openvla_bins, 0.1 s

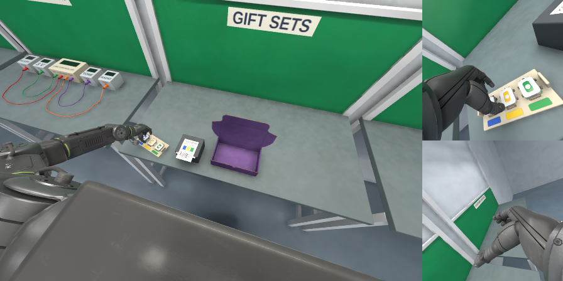R 547 -30 182, 32 -54 78, 94 27 -20, 81, tips 13 -10 103, 18 89 104, 3 90 105, -11 90 102, -24 88 86. L -337 -17 819, 3 51 86, -38 80 -46, 26, tips 13 -13 105, 13 -66 106, 5 -37 62, -9 -34 55, -18 -33 50. Base. Head 17 57. Camera 744, 0 -54 -84

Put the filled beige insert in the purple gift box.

128 128 128 128 128 128 255 128 128 128 128 128 128 128 128 128 128 128 128 128 128 128 129 129 128 127 134 135 84 128 128 128 128 128 128 128 128 128 128 128 128 128 128 128 128 128 128 128 128
